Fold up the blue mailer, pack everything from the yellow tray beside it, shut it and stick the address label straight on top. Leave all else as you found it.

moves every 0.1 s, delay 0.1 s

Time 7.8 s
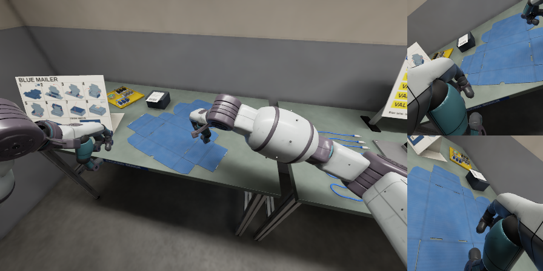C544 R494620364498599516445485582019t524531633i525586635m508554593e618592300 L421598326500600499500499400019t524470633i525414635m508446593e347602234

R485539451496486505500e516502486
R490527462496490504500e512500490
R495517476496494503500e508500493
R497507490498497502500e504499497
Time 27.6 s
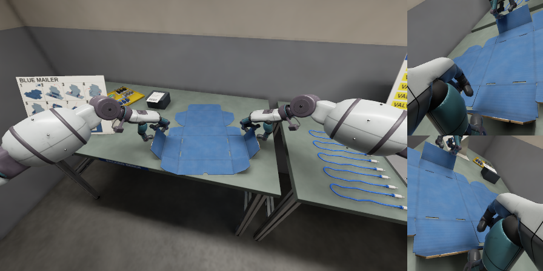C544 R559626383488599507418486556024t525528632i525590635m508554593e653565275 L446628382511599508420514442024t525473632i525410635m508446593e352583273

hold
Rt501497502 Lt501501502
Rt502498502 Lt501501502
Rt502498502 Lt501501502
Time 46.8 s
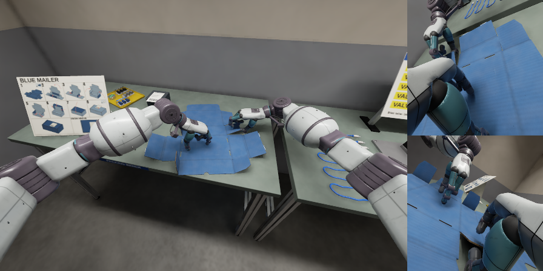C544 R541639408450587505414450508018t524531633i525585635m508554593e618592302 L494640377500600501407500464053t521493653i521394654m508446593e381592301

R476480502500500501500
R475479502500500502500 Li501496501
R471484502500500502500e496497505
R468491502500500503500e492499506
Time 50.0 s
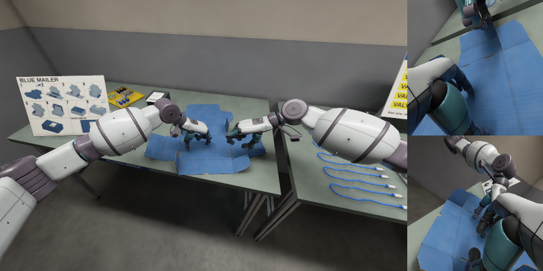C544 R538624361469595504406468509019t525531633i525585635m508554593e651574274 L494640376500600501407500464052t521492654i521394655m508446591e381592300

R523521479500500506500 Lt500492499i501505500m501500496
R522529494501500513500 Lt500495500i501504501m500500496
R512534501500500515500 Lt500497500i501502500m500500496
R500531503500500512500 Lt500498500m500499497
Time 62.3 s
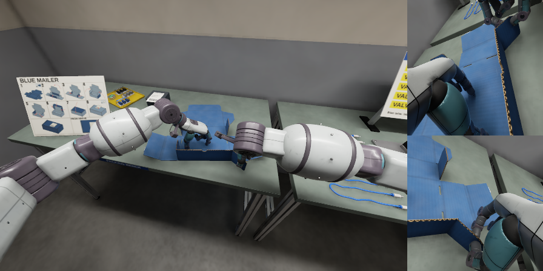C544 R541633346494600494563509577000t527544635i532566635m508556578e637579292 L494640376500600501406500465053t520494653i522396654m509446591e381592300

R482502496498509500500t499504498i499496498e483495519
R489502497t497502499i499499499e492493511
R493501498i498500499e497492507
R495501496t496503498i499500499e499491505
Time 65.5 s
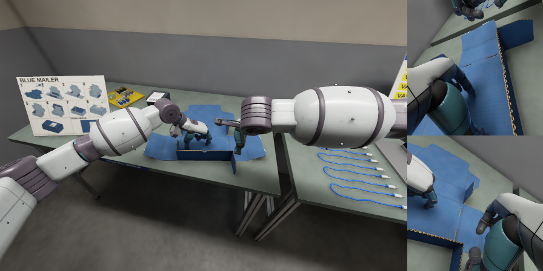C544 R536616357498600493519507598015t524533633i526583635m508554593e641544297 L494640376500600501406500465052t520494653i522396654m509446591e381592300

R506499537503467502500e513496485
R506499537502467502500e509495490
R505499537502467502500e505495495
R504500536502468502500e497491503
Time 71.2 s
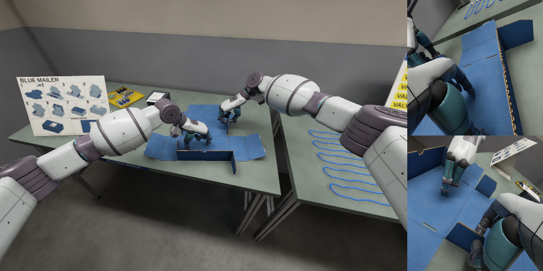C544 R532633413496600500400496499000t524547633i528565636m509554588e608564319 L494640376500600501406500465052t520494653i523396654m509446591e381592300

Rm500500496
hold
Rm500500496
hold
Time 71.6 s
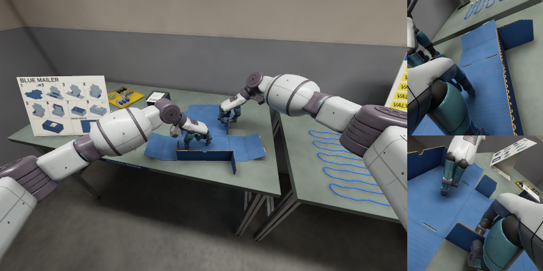C544 R532633413496600500400496499000t524547633i528565636m509554583e608564319 L494640376500600501406500465052t520494653i523396654m509446591e381592300

hold
Rm500501498
hold
hold
R501499498
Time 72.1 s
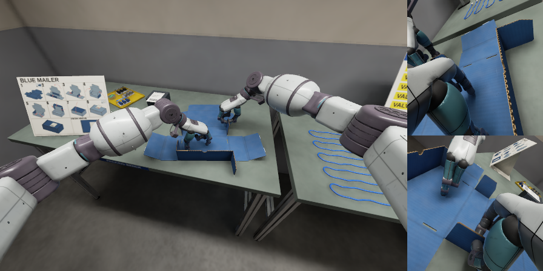C544 R532633413496600500400496499000t524547633i528565636m509555579e608565319 L494640376500600501406500465052t520494653i523396654m509446591e381592300

R501496493
R501494489
R501494486500499500500
R501495484501499499500
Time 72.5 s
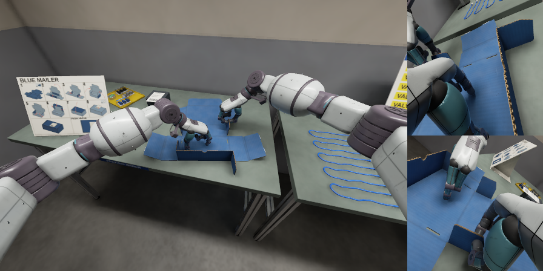C544 R532630409496600501400496499000t524547633i528565636m509555579e612563317 L494640376500600500406500465052t521494653i523396654m509446591e381592300

R500496482502499499500
R500498480503500499500e522493488
R499501479503501498500
R499503479503503498500
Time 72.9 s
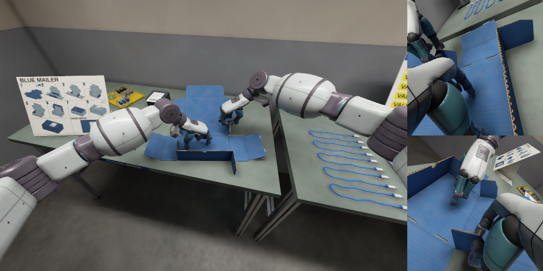C544 R532627402498600506400498499000t524547633i528566636m509555579e620561312 L494640376500600500406500465052t520494653i523396654m509446591e381592300

R498505480503505498500t502516491i504481487
R496508481504509497500
R494510483505514497500
R493511485504516500500e517492487
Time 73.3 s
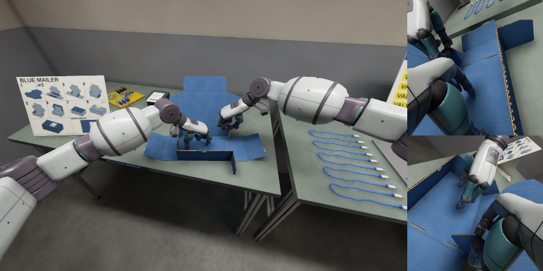C544 R531628393504599514401502513000t524548633i528565636m509555579e631558305 L494640376500600501406500465052t520494653i523396654m509446591e381592300

R493512488503516503500e515495488
R493513491503515505500
R494514492503514505500
R495515494502511504500
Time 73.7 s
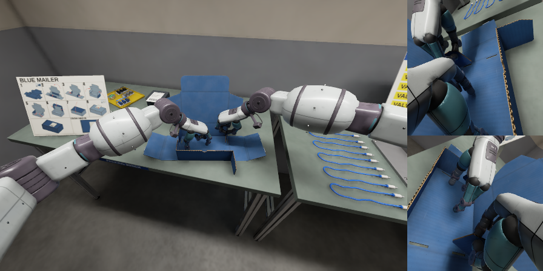C544 R528630389502598519406496533000t523548632i528565636m509555579e635556301 L494640376500600501406500465052t520494653i522396654m509446591e381592301

R496516497501506503500
R497517499500502502500
R499519501
R500520503
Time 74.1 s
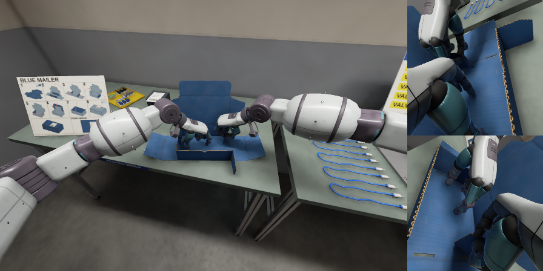C544 R527633387500598521409491541000t523547632i528565636m509555579e638558299 L494640377500600501406500465052t520493653i522395654m509446591e381592301

R501521504t503517491i503483488
R501525504
R502527503e497506501
R501524503
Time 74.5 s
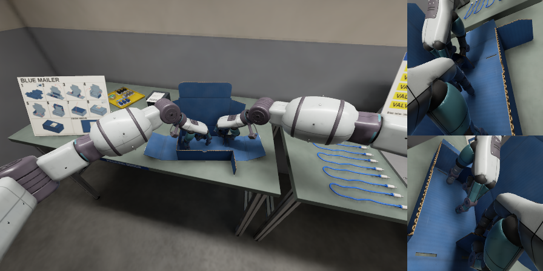C544 R526635388500598522409491541000t523545631i529564634m509556577e637559299 L494640377499600501406500465052t519493653i522395654m509446591e381593301

hold
hold
hold
R502523502 L499511503t502499500
R502524502 L499503503498500503500i500503501m500500502
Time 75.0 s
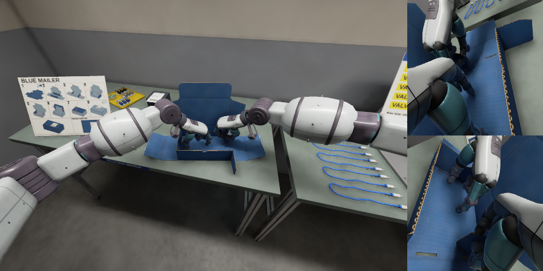C544 R527635388500598522409491541000t523545631i529564633m509556577e637559300 L494641377499600501406500465052t519493653i522395654m509446591e381593302

L499492504t502496500i500506501
L500480504t501493500i500509500e498486507
Ri503485492 L500468505500498500500t500490500i500509500e495483506
R503523501 L499465506501495499500t500489500i500510500e494485504
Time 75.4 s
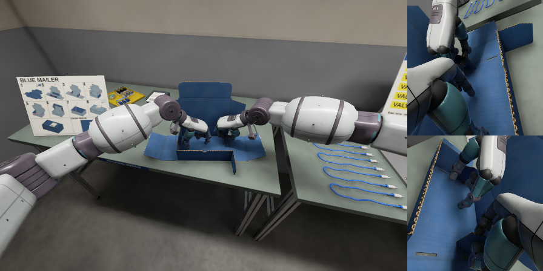C544 R526635387500598522409491541000t523545632i529563633m509557576e637559299 L494635376497600500406498465046t521489653i522400655m509446593e381589302

L498466510502490496500t500489500i501511500e492489499
L496470512502486494500t500490500i501510500
L495472514503484494500t500490500i501505500
L496473514503484494500t500498499i500505499
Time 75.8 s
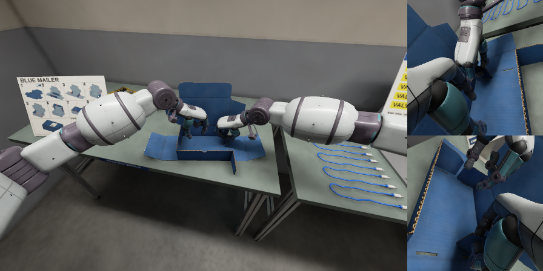C544 R527635387500598521409491541000t523545632i528563633m509557576e637559299 L493620379502600503412504452027t521476653i522412655m509446593e377585302

L496474517503486494500t501486497i502517496m500500497
L496477521503489496500t501500500i500501500m499500500
L498482527502493498500t500498501m500500501
L500487532t500496500i500501500m500500501
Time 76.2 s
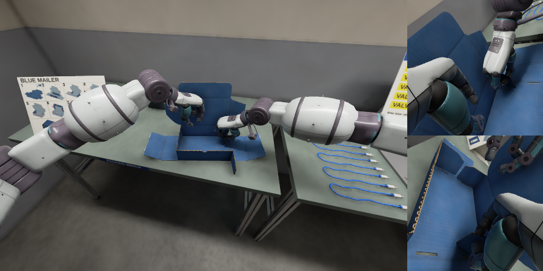C544 R527635387500598521409491541000t523545632i528563633m509557576e637559299 L491607385509599509425513435010t522466652i524424653m509446591e375583302

R502523502499500501500 L501492534t501485496i502514496m500500496e512491514
L501495532t500501500i500498501m500500501e511492513
L500499528m500499502e510495510
L500502521m500499504
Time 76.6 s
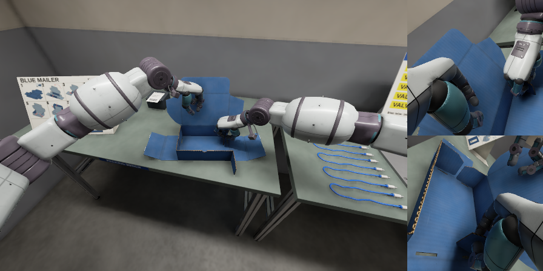C544 R527635387500598522409491541000t523545632i528563633m509557576e637559299 L491601399510599510426514434006t522462652i524423653m508447591e382579308

L500502498
L499502475m500499502
L493502466500502499500
L484503468501505497500
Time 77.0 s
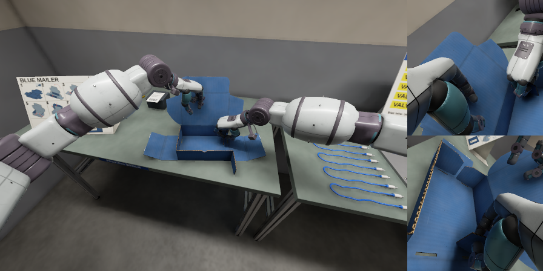C544 R526635387500598522409491541000t523545632i528563633m509557576e637559298 L491600396510599510427514434017t522468653i523416655m508445593e379579306

L470505474502508496500m500500499
L459508479502512495500e460499460
L453508482502514493500m500501499e460497457
L452509483502515493500e464498457
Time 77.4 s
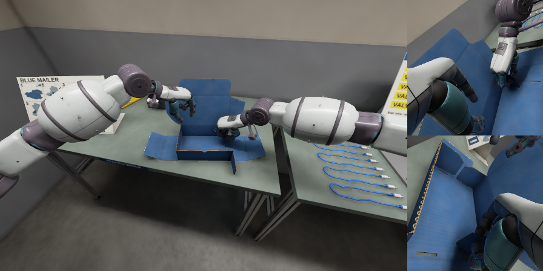C544 R527635387500598522409491541000t523545632i528563633m509557576e638559299 L477601381518598513419522446017t522469653i523416655m509445593e360580288

L452510484502515493500
L453511486502514493500
L454518492502514492500
L455525500502515491500
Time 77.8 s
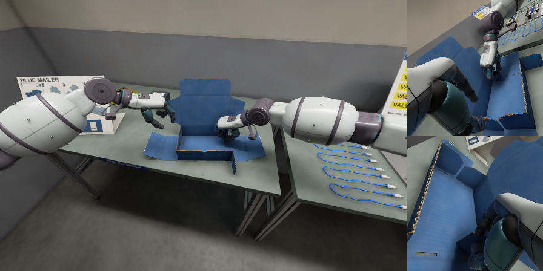C544 R527635387500598522409491541000t523545632i528563633m509557576e638559299 L459603374529595514413532463017t522469653i523416655m509446593e351580274

L457532507501515491500
L459535511500514491500
L460537512500514490500e512521504
L462537511501514491500e515519509
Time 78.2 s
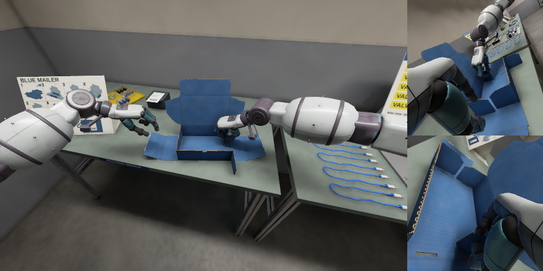C544 R527635387500598522409491541000t523545632i528563633m509557576e638559299 L439616374546588508413547485017t522469653i523416655m509446593e352590268

L473537509501510492500e516518509
L486534507500506494500
L495523504499503497500
hold
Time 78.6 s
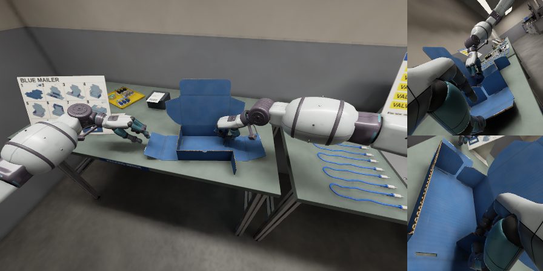C544 R527635387500598522409491541000t523545632i528563633m509557576e638559299 L429628376557582504418557497017t522469653i523416655m509446593e357596270

L500503504
hold
hold
L502515505499500500500
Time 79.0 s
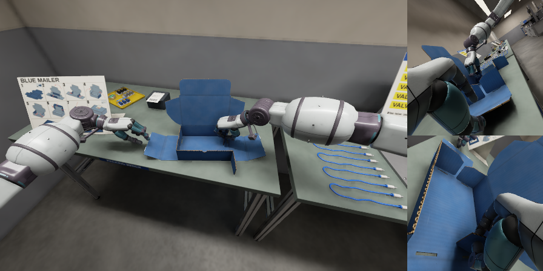C544 R527635388500598522409491541000t523545632i528563633m509557576e637559299 L429630377557582503418557497017t522469653i523416655m509446593e357597271

L505525507
L510523507498500500500
L513513506
L516507504
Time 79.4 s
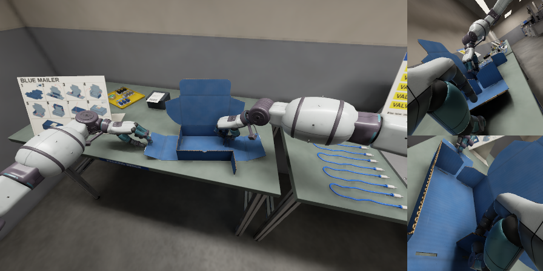C544 R527635387500598522409491541000t523545632i528563633m509557576e638559299 L431636377557582502418557497017t522469653i523416655m509446593e361600272

L518503503e502501503
L517499503
L516493503
L515482504
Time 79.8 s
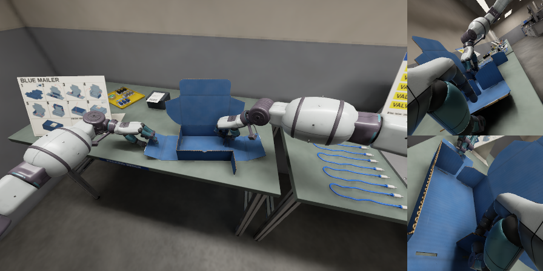C544 R527635388500598522409491541000t523545632i528563633m509557576e637559299 L438637378557582502418557497017t522468653i523416655m509446593e362601274

L513473504500500499500
L513470503500500497500e497492504
L516471503500500496500t499499500
L519473504500500496500
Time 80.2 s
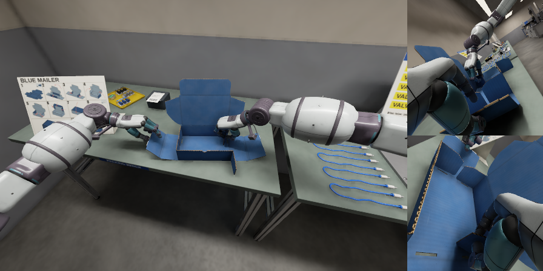C544 R527635388500598522409491541000t523545632i528563633m509557576e637559299 L444626378558581502419558497018t522470653i523416655m509446593e361599275

L523475504499501496500t499498500
L526478504500500496500t500497500
L528482504500500496500
L530485503500500496500t500497500e507503508
